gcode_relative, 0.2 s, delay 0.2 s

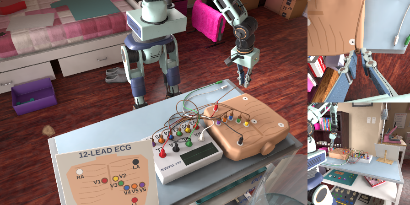R 564 195 172, 4 26 -96, -96 -26 -11, 13. Base. Camera 1157 -542 860, -65 31 -69, 43 90 0

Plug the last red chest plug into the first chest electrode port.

G91 G1 X15.2 Y-4.1 Z10.6 A-7.1 B-1.6 C3.6 S0.2
